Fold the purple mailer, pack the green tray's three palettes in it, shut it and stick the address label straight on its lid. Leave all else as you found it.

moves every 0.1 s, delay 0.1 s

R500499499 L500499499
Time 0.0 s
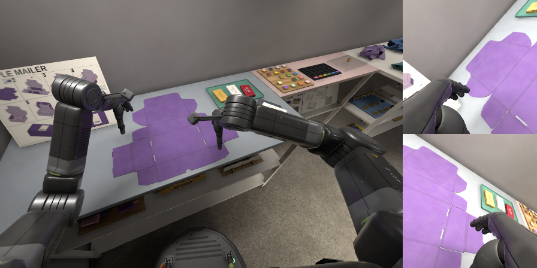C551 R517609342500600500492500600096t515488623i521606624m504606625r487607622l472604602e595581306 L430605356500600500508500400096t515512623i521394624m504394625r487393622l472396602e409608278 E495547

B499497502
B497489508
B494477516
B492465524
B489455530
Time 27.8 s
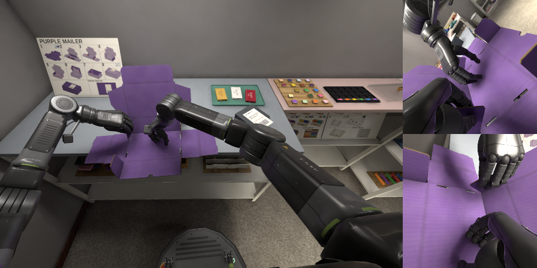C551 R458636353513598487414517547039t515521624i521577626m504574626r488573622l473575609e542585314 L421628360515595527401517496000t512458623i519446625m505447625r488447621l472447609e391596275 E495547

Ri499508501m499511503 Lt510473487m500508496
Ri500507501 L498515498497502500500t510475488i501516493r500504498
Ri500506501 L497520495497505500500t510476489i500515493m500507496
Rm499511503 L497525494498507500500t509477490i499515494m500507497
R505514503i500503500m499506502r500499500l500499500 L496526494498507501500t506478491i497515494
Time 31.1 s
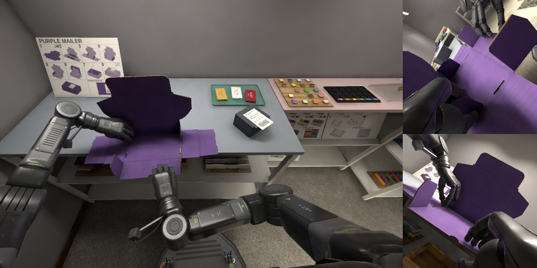C551 R461640313469576557480436574029t515525624i521569626m504569625r488569622l473572609e559621285 L420636356519595525402517511000t519454622i523442626m503446626r488448621l473449609e393596276 E495547

R499500508
R498499516
R498499522
R498498521t500502500i500498500m500498500r500498500l500498500e500493510
R499498514t500505499i500496499l500497500
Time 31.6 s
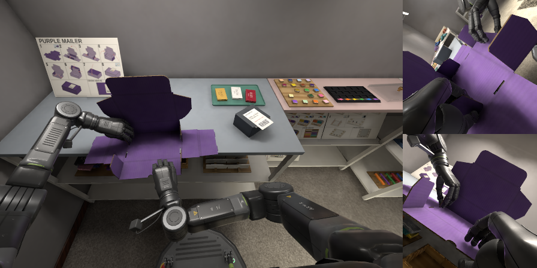C551 R461640320470576557480436574029t515525624i521568626m504569625r488569622l473572609e559619288 L420636356519595525402517511000t519454622i523442626m503446626r488448621l473449609e393596276 E495547

R499496505499500500500t500502500i500497500m500498500l500498500
R500495500498500500500t500505499i500497499r500494500l499494500
R500494499498500500500t501515496i500493498m500497498
R500495499498500500500t502526492i500488497m500494498l500495500
R500495499498500500500t503526490i500488496m500493497
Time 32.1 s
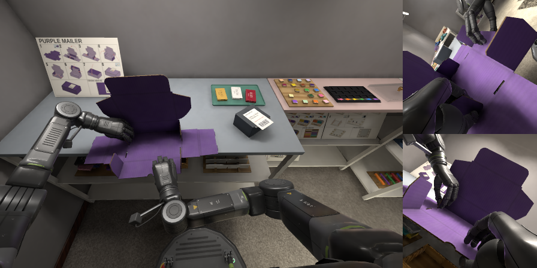C551 R460638320470578555480438576013t515534622i521560623m504564624r488563622l472565609e559618289 L420636356519595525402517511000t519454622i523442626m503446626r488448621l473449609e393596276 E495547

R500494499497500500500t503523490i500490496m500494498r500495498
R500495499t503519491i499488494m501493497
R500495498497500499500t502519492i499484494m501490497l500498500
R501495498497500499500t502519492m501490497l500497500
R501495497497500500500
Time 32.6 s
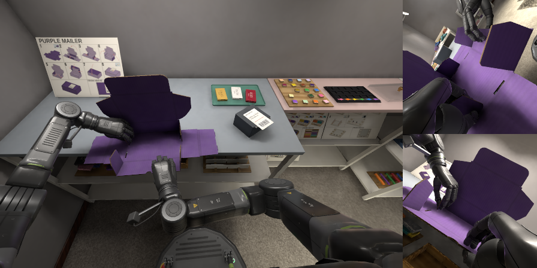C551 R461635320470580553480441578004t516541620i521559624m505562624r488560620l473562609e558618289 L420636356519595525402517511000t519454622i523442626m503446626r488448621l473449609e393596276 E495547

R501495497497500500500t502521490i499483493m500489496r500499500l500497500
Ri499482493
R501497498497500499500l500498500
R501495501491500499500
R501491505483500499500t502522490i498481492m500488496r500498500l500498500e497493508
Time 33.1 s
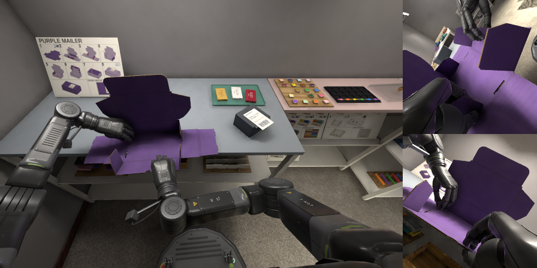C551 R460634320470582549480444581003t516541621i522558624m505561624r488559620l473559609e558618289 L420636356519595525402517512000t519454622i523442626m503446626r488448621l473449609e393597276 E495547

R500487508477500498500e494490512
R500486510474500497500e491488514
R500487512472500497500t503524489r500498499l500499500e490489513
R500488513472500497500e489488513
R500489514472500498500e487487513
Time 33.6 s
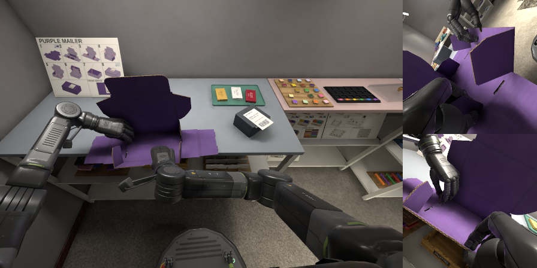C551 R460629324473596513479481596001t515542622i517556624m504559625r488557620l473557609e554613295 L420636356519595524402517512000t519454622i523442626m503446626r488448621l473449609e393597276 E495547

R500491515472500498500
R500493515471500497500
R500494516471499497500
R500496516472499497500i503481492m500489495l500499500e484481514
R500497516473500498500e489475519
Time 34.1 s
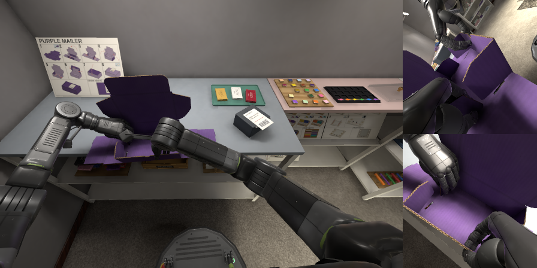C551 R460626330477592469478526594001t515542622i518557624m504559625r488557620l473557609e547606301 L420636356519595524402517511000t519454622i523442626m503446626r488448621l473449609e393597276 E495547

R500498515475500498500e491472521
R500498513478500498500e492474518
R500498507486500499500t500524488i498483492m501491495e494484510
hold
hold
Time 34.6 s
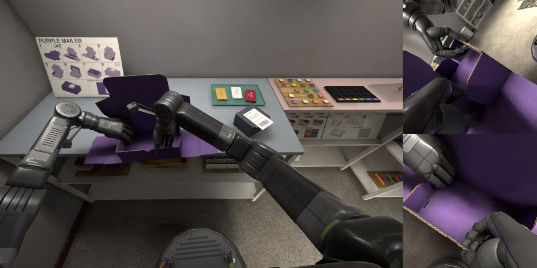C551 R460625333479581445480552583002t517540622i523556624m504559624r488557620l473556609e544597307 L420636356519595524402517511000t519454622i523441626m503446626r488448621l473449609e393597275 E495547

hold
R498499498498502501500t500523489i497485493m500491496 L499514495504502501500t500480490i497519493
R496499494497505501500e501498501 L499514494511505500500t500479489i497519492
R494499491497506501500t499521490e502497502 L498514493515507499500
R495499491497506500500i498486494r500500501e502497502 L499514494516507498500i500520492m501509495
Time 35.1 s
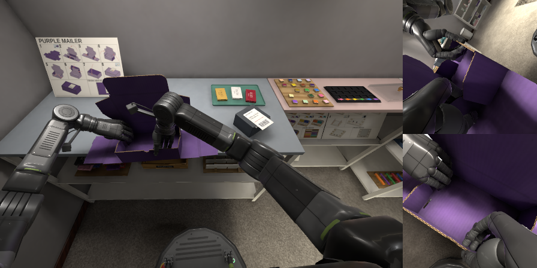C551 R459625332476581446484552584002t517540622i522556624m504559624r488557620l473556609e544597307 L419636356521592533403516517000t518453621i520441626m503445626r488447621l472449609e392598273 E495547

R498499494t499520491m500491497e500500501 L500513495515504498500
L501513495513501498500
R501498499498500501500r501498499 L500514495512500499500
L500515495511501499500
L500515496508501500500
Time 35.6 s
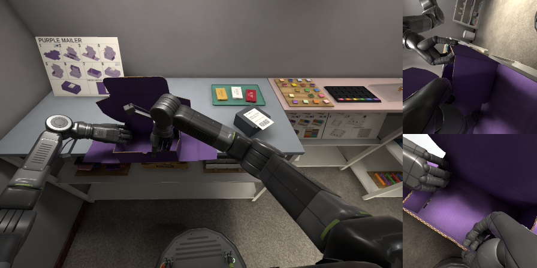C551 R457625330474580446487552584003t516540622i521556624m504559624r488557620l473556609e545596308 L419636355528578555405516526000t520454622i523442626m503446626r488447621l471448610e390603263 E495547

hold
hold
hold
Re496505495
Re488515487
R501499499t500519492m501491496r500499500e481523479
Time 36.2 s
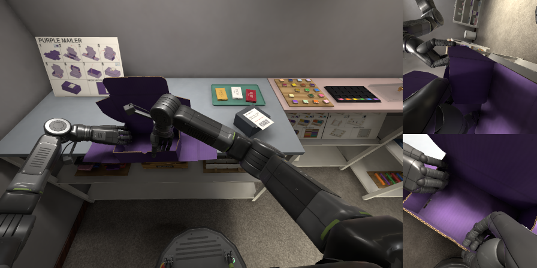C551 R457625330474580446487552584003t516540622i521556624m504559624r488557620l473556609e544596308 L419636355529577557405516527000t520454622i523442626m503446626r488447621l471448610e390604262 E495547

Re477525476
Re475522474
Re473518474
Re471515473
Re473511475
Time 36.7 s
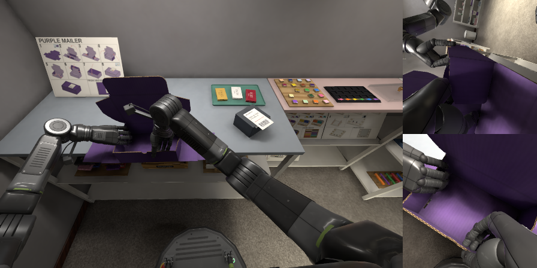C551 R457625330474580446487553584003t516540622i521556624m504559624r488557620l473556609e534607297 L419636355529577557405516527000t520454622i523442626m503446626r488447621l471448610e390604262 E495547

hold
hold
hold
R501499499501500500500t499515493i499488495m500493497 L501514498499500502500
R501498498504499500500t500506498i500496498m500497499e505503501
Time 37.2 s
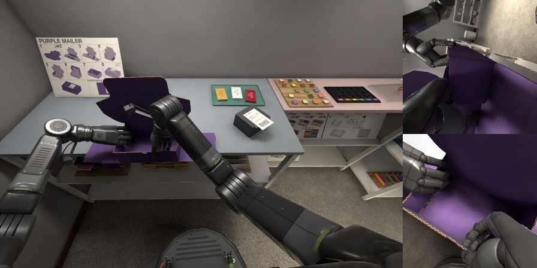C551 R457625330474580446487553584003t516540622i521556624m505559624r488557620l473556609e527610290 L419636355529577557405516527000t520454622i523442626m503446626r488447621l471448610e390604262 E495547

R501498498507499501500t500499500i500501500m500501500r500501500e511503504 L501514498498500501500
R501498498509499501500l500501500e516502507
R500498498509499500500t500498500i500501500m500502500r500502500l500502500e517500508 L501514498498500502500
R500498498510499500500t500499500i500499500m500501500r500501500l500501500e517498509 L500514498498500502500
R499494498511499500500t500497500i500502500m500503500r500503500l500503500e517497510
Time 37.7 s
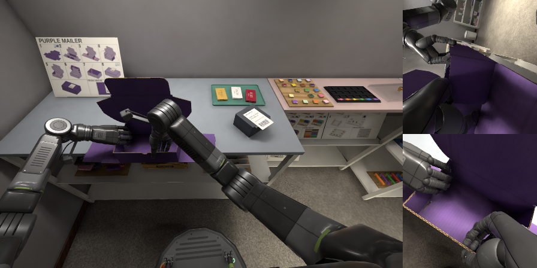C551 R457625330475587458486540591006t516539622i522559625m504560624r488558620l473557609e534610293 L419636355529578556405516526000t520455622i523443626m503446625r488447621l471448610e389603263 E495547

R500489497513499501500t500497500r500503500l500503500e517495512 L500514498497500501500
R500484497516499501500t500491501i500507500m500506501r500507501l500507500e516492514
R501481497518500500500t499494501i500504500m500502501r500504501l500508500e516489515
R503479496518500499500t499490501i500508500m500506500r500508501l500512500e515486516 L500514498
R507481494518501498500t499495501i499503500m500502500r499504500l499507500e515485516
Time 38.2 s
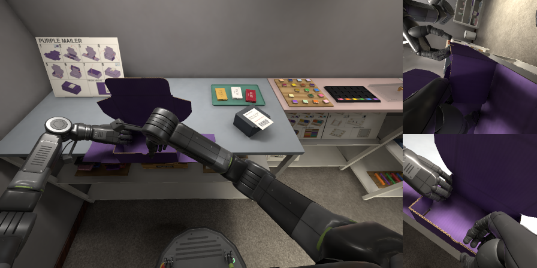C551 R457619329475594479485518597018t516532623i522564625m504565625r488564621l473564609e541607299 L419636355529579555405517526000t520455622i523443626m503446625r488447621l471448610e389603263 E495547

R516488491518502496500t500491501i499507500m500507500r499508500l499508500e517491511
R524494488517503494500t500496501i500502501m500502501r500502500l499502500e518497506
R530497486516503493500t500492500i500507500m500507500r500507500l500507500
R531498485516503493500t500498500i500502500m500502500r500502500l500502500
R531500486516504493500t500493500i500507500m500507500r500507500l500507500
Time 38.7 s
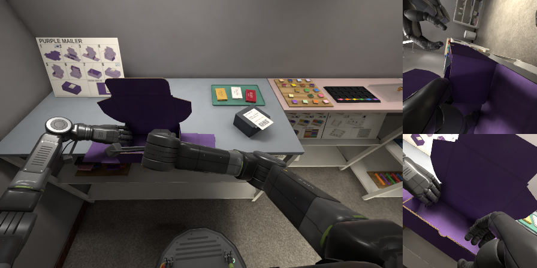C551 R467614324482598512489486598036t515521624i521572625m504572625r488573622l472576609e550604304 L419636356529579555405517526000t520455622i523443626m503446625r488447621l471448610e390603264 E495547

R530502486516504493500t500498500i500502500m500502500r500501500l500501500
R531507489516505494500t500493500i500507500m500507500r500507500l500506500
R533513491516506496500t500498500i500501500m500501500r500501500l500501500e522511491
R534516492515507498500t500493500i500506500m500506500r500507500l500507500e525522480
R534517492515507498500t500498500i500502500m500502500r500502500l500502500e526526474
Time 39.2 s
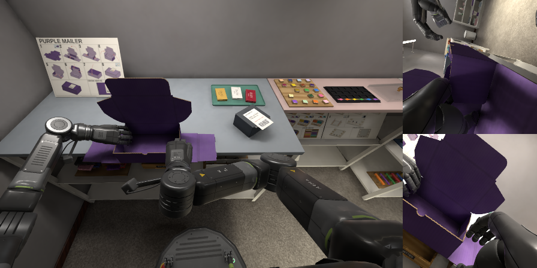C551 R481616320492593537494462592048t515515624i521578625m504579625r487579622l472581609e558606302 L419636356529579555405517526000t520455622i523443626m503446625r488447621l471448610e390603264 E495547

R534516492515506498500t500493500i500507500m500507500r500507500l500507500e527522474
R533516492515506498500t500499500i500502500m500502500r500501500l500501500e529519474
R530514493514506498500t500494500i500506500m500506500r500506500l501503500e527516474
R525513494512505498500l500502499e523514475
R515508497507503499500e514508484
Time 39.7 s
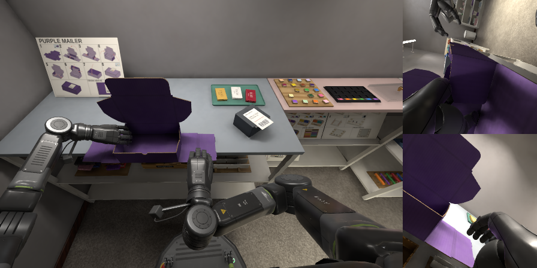C551 R498623316500580560501440580059t515510624i521584625m504584625r487584622l472586610e571616290 L419636356528579555405517526000t520455622i523443626m503446625r488447621l471448610e389603264 E495547

Rr500501500e506504493
hold
hold
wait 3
R500500503
hold
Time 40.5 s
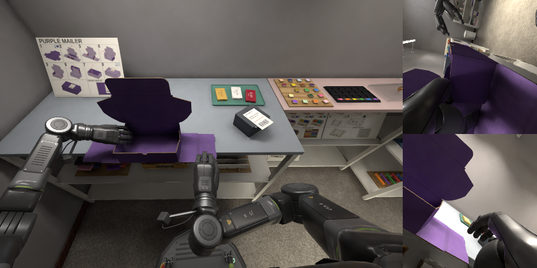C551 R502625315502576564503436576066t515506624i521587625m504587625r487588622l473586610e575618286 L419636356528579555405517526000t520455622i523443626m503446625r488447621l471448610e389603264 E495547

hold
hold
R503507500502500500500t500497500i500503500m500503500r500503500l499506498e507504490 L500514498497500501500
R507516500505499500500e515508480 L500514499496500501500
R512527499509498500500t500495500i500505500m500505500r500505500l500507498e525511469
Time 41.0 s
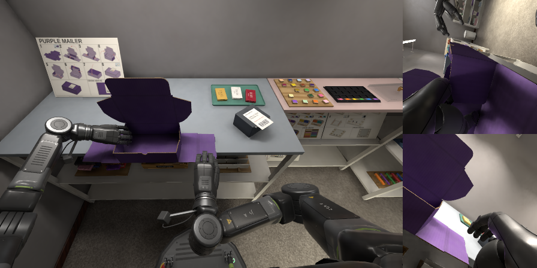C551 R503626315502575566503434575069t515505624i521589625m504589625r487589622l473587610e578620282 L419636356528579554405517525000t520455622i523443626m503446625r488447621l471448610e390603264 E495547

R515534500512498500500t500497500i500502500m500502500r500502500l499506498e528510464
R517538499513498500500t500495500i500505500m500505500r500505500l499507497e527509462
R517539499513497500500t500497500i500502500m500503500r500503500e522505469
R516539500512497499500t500494500i500506500m500506500r500506500l500506497e515502481
R514536502511498500500t500497500i500503500m500503500r500503500l500505498e508500491
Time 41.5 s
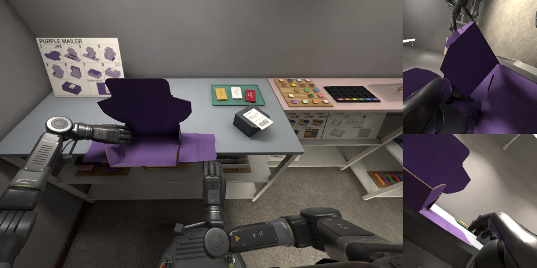C551 R510642315499560580500420560080t515499624i521594625m504594625r487595622l473593608e589623267 L419636356528580554405517525000t520455622i523443626m503446625r488447621l471448610e389603265 E495547

R510531506507499500500t500494500i500506500m500506500r500506500l499507497
R505526509504499500500t500497500i500503500m500503500r500503500
R501519513t500495499i500505500m500506500r500506500l499506497
R499513515m500503500r500503500l500503498
R499507518t501495499i500505499m500506500r500506500l500504498
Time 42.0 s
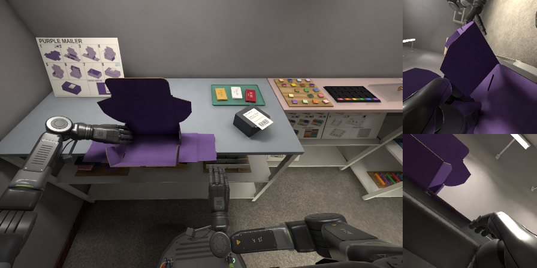C551 R513655318498552585499415552093t515493624i521601625m504601625r487601622l472600604e589623266 L419636356528580554405517525000t520455622i523443626m503446625r488447621l471448610e389603264 E495547

R499503519
R500501517
R499499512t500499500
R499489507
R499479504499500500500e506494507
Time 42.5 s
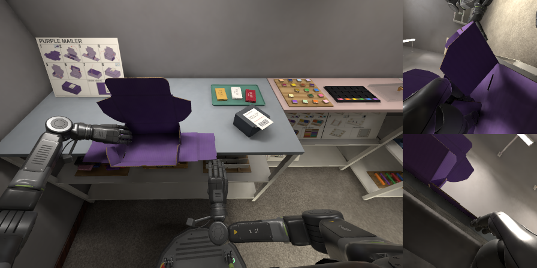C551 R513656326498552585499415552096t515488623i521605624m504606625r487607622l472604602e588623269 L419636356528580554405517525000t520455622i523443626m503446625r488447621l471448610e389603264 E495547

R498469502498498500500e511490509
R497465501496496500500t500501500i499500500r500499500e514488510 L500514498
R494463500493494499500m500500499e515487509
R491463500490493499500t500502501i500498501m500499500r500497500l500498501e513488511
R488463500487492498500m500499500e510488513
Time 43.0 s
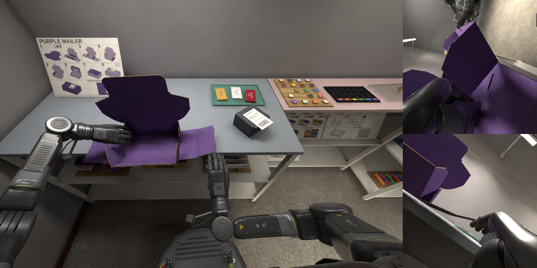C551 R511641325494558581495419558096t515488623i520605625m504604625r487606622l472604602e594617274 L419636356528580554405517525000t520455622i523442626m503446625r488448621l472449609e389603264 E495547

R485465499485491498500t500503501i501498500m500497500e505489515
R484465500484491497500t500506502i501499501m500499500r500498500l500499501e499489519
R482466500483491497500t500511502i500497501m500498500r500496500l500498502e493490523 L501515498498501501500
R480468501482491496500t500519503i500493502m500495501e485490526
R478471502482492496500t500518502i500493501m500495500r500495500l500496502e479490529
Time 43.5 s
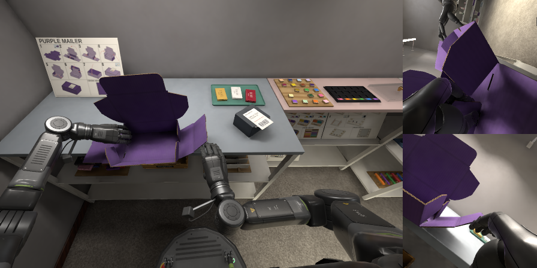C551 R504624324486577562483437576087t515498626i520598626m504602625r487601622l472601604e592612283 L419636356529580553405518525000t520455622i523443626m503447625r488448621l472450609e389603264 E495547

R476474503481492495500t500522500i500490501m500493500
R474477504481492494500t500516499i501493500r500496500l500498501
R473480506482491493500t501514498i501494500m500495500r500497500l500499501
R473484507483491493500t501510497i501491498m500490499r500496500l500498501
R476487507485492494500t499484499i501504498m500493500r500492500l500494502
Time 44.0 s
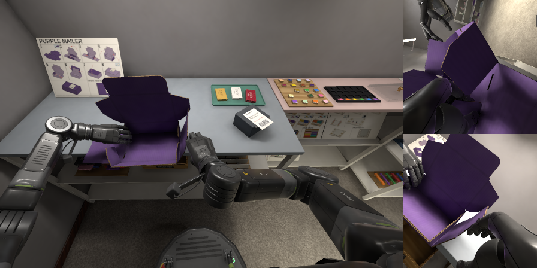C551 R493614324487592536469462587052t516523626i520585628m504594626r487596622l473596607e580608295 L419636356529580553405518525000t520455622i523443626m503446625r488448621l472449609e389603264 E495547

R480490507488494496500t499475499i501513497m500502500r500498500l500499500
R487495505493496498500i501518497
R494498503i501515497l500502500
Ri501511498l500499501
R500500501500500500500
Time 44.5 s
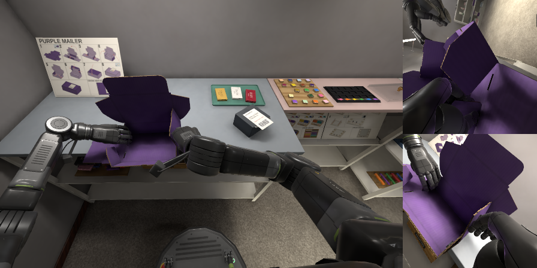C551 R485610326491598519459479589076t515502624i520593624m504593625r487593622l473594607e570604302 L419636356528580553405517525000t520455622i523443626m503447625r488448621l472449609e389603264 E495547

Ri502506500l500501500
hold
R501498502t500502500i502500501m500498500r500499500l499500500e503496503 L500514498495501502500
R506495503499500500500i502499501 L501514499491500503500
R512490505498500499500i501496501m501500500r500497500l500498501 L501514499487499504500
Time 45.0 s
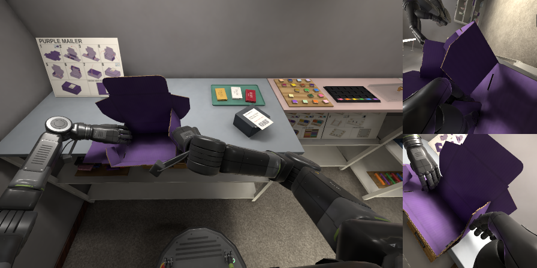C551 R486610326491598519459479589078t515502624i521597624m504592625r487593622l473593608e571603303 L419636356528581551405517524000t520455622i523443626m503446625r488448621l472449609e390602266 E495547

R518486505498500499500t500508501i500493501m500499500 L501513499485498504500
R519483504498500499500t500516500i499489501m500497500r500495500l500498501 L501513499484498504500
R516482502498500499500t501526498i499485500m500493499 L501513499485498504500
R510480500497500499500t501522497i499487499m500492499r500495500l500496501 L501513499485499504500
R506479498497500498500t500493500i500501500m500497500 L500514498485499504500
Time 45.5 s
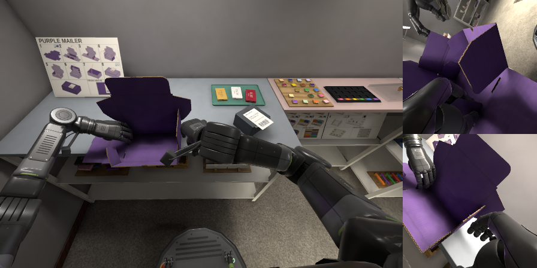C551 R493602327492598516459483589048t516522624i521582626m504587625r487587622l473590609e575598305 L419636356522591535403517518000t519455622i524443626m503446625r488448621l472449609e391598272 E495547

R493481497498498499500t499489501i500501500r500495500l500495500 L500514498486499504500
R473488496499494499500t499486501i501503500m500497500l499500499
R454495496499490499500t500497500i500497500m500494500r500495500l499498500e469483516
R441499496500487500500l500497500e470467522 L500513496497500501500
R438501497500486500500t500503500i500495500r500496500l500494500e470464520
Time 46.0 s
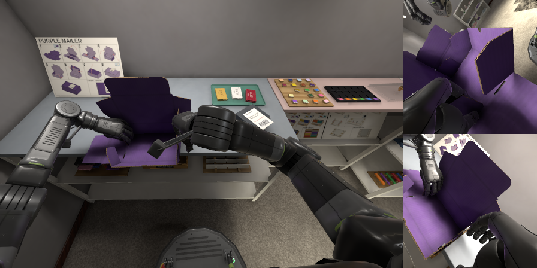C551 R482596325493599512450486586053t515513624i521581625m504581625r487581622l472585609e564590312 L419636356519595524402516515000t519454622i524442626m503446625r488448621l473450609e393596276 E495547

R436503496500485500500t500503500i500499500m500500501e463476512
R437505498500484500500t500511499i500495499m500498500r500496500l500495500e459489504
R436509502500482501500t500503500i500497500m500495500e460495500
R437512507499481501500t500503500i500495500r500495500l500495500e464487501
R437513509499480501500t500500501m500495500l500497500e468469505
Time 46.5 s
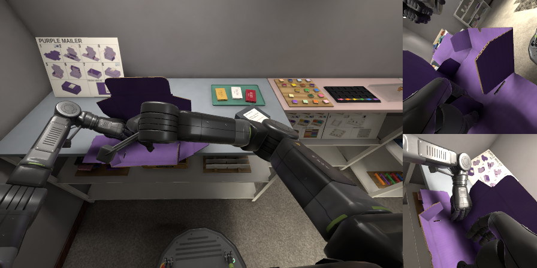C551 R451599324491599509429487569040t515521624i521575625m504576625r487576622l473577609e545581315 L420636356520595524402516514000t519454622i524442626m503446625r488448621l473450609e393596276 E495547

R438513510500480501500t500503500i500495500m500495500r500495500l500496500e467455506
R439513510500480501500t500503500m500495500l500497500e462452502
R443512510500482501500t500502500i500499500m500499500r500497500l500497500e458464494
R451510509500485501500t501511498i500495499m500498499e459483488
R467506507500489501500t500499500i500499500m500499500
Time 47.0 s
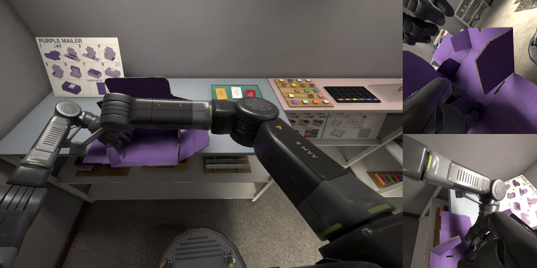C551 R422606328490599505410489543033t515523624i521571625m504571625r487570622l473572609e526564314 L420636356520595524402516514000t519454622i524442626m503446625r488448621l473449609e393596276 E495547

R485503504t500508498i500495499m500496499
Rt499496501i500501501m500499501
R501500501t500504500i500498500m500499500
Rt500496502i500502501m500501501
Rt500497501m500501500
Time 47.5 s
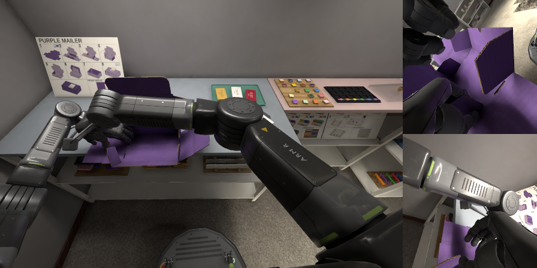C551 R416607330489599504407488536025t515528624i521567625m504568625r487570622l473572609e522564313 L420636356520595524402516514000t519454622i524442626m503446625r488448621l473450609e393596276 E495547

Ri500502500
R501499499
hold
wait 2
R501508500
R501517501
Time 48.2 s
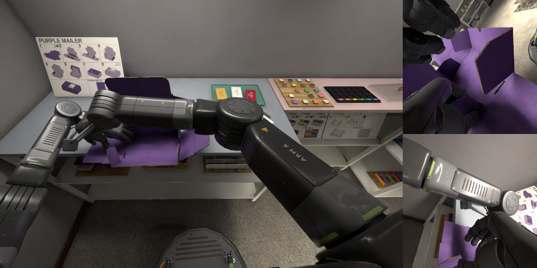C551 R416607329489599504408488536030t515524625i521569625m504569625r487570622l473572609e522564313 L420636356520595524402516514000t519454622i524442626m503446625r488448621l473450609e393596276 E495547

R501526501
R502528501
R504528501
R508523502
R517514503
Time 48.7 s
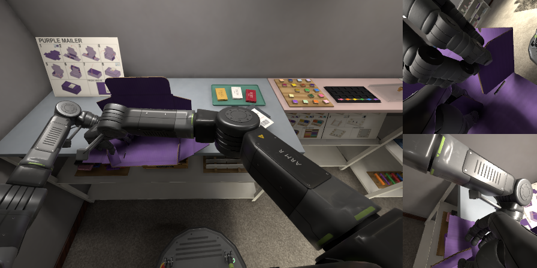C551 R417619330489599504408488536030t515524625i521569625m504569625r487570622l473572609e523572312 L420636356520595524402517514000t519454622i524442626m503446625r488448621l473450609e393596276 E495547

R525503504e525501510
R531499503e530498512
R531499501e530499510
R528503498500501500500e527502507
R521502496
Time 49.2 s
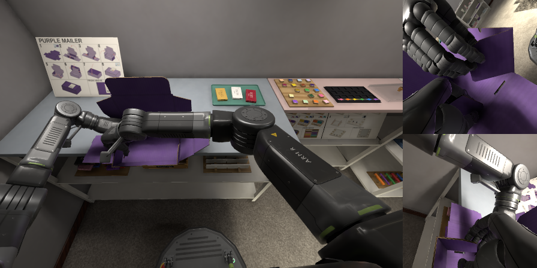C551 R429622331488599505408488536031t515524625i521569625m504570625r487570622l473572609e537573316 L420636356520595524402516514000t519454622i524442626m503446625r488448621l473450609e393596276 E495547

R510492497
R498479501r500501500
R494470507499500499500
R498472512498501497500t500499500i500501500m500501500l500501500
R514483523495503493500
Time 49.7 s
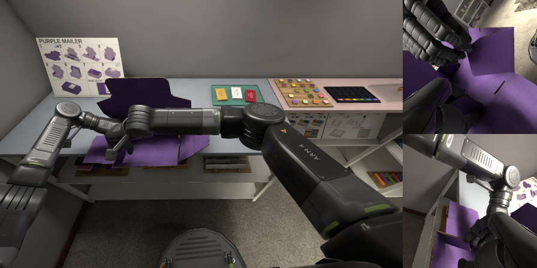C551 R431616331489599505408488537031t515524625i521570625m504570625r487570622l473572609e538570317 L420637356520595524402517514000t519454622i524442626m503446625r488448621l473449609e393596276 E495547

R529496533493504490500t500498500m500502500r500501500l500502500
R538508537492505489500i500501500m500501500
R538516532492504489500i500501500m500501500r500502500l500502500
R536528523493504489500i500501500m500501500
R532538516494503490500i500501500e506510500
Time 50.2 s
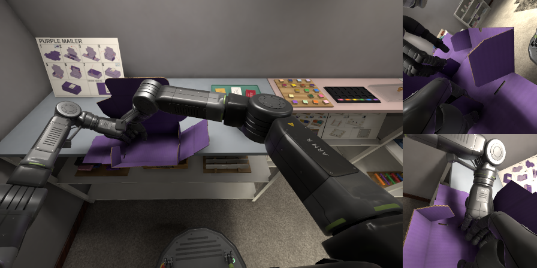C551 R446617346506600493410508543034t515522625i521571625m504571625r487572622l473574609e541567319 L420636356520595524402516514000t520454622i524442626m503446625r488448621l474450609e393596276 E495547

R527543510495502492500
R520539507497502494500
R512532503498501497500
R505523501
R501517500
